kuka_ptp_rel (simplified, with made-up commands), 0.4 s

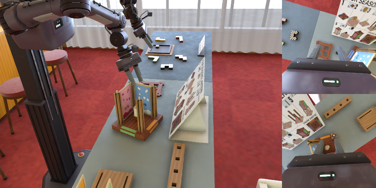R joints 106 7 -121 101 -72 -13 30, 498 -52 1101, 40 -20 -90, -46 -89 -1, 36. L joints 87 78 -95 125 -67 -31 -34, 473 322 1135, 49 12 -87, 24 -97 0, 58. Torso joints 930. Base. Camera 828 -1044 1694, -25 80 -54, 96 27 -6

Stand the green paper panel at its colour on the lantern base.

R: PTP_REL {A1 2.35, A2 12.68, A3 -4.03, A4 4.42, A5 -0.39, A6 -0.48, A7 2.38}
L: PTP_REL {A1 -0.09, A2 0.08, A3 -0.07, A4 0.00, A5 0.20, A6 -0.07, A7 -0.13}
